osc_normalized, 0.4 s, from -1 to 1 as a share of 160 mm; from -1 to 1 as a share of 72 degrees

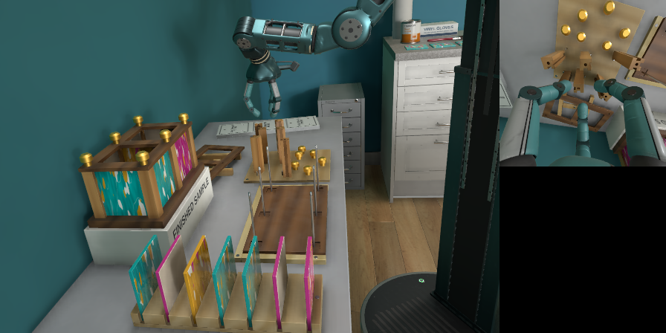R 413 -333 178, 0 0 -100, 76 65 0, 42, tips 0 -29 153, 25 15 152, -25 15 152. Base. Camera 855 763 525, -29 -87 -40, -93 36 -11

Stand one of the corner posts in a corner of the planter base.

[-0.003, -0.003, 0.000, 0.000, 0.000, 0.000, 0.43, 0.000, 0.000, 0.000, 0.000, 0.000, 0.000, 0.000, 0.000, 0.000, -0.004, 0.000, -0.003]
